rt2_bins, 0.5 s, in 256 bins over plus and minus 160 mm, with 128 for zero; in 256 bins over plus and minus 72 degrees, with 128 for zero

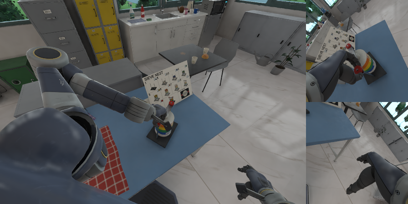R 352 -267 902, 0 1 -100, 100 0 0, 96, tips 15 -12 123, 21 102 125, 4 107 125, -12 107 122, -28 105 102. L 375 165 1022, 0 0 -100, -99 11 0, 23, tips 16 -27 124, 23 -65 125, 6 -66 125, -10 -42 56, -22 -42 51. Base. Head 30 48. Camera 100 40 1511, 58 33 -75, 50 -87 0

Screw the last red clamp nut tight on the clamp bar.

0 128 128 128 128 128 128 0 128 128 128 128 128 128 128 128 128 128 128 128 128 128 128 128 128 128 128 128 84 232 128 128 128 128 128 128 128 128 128 128 128 128 128 128 128 128 128 128 128 128
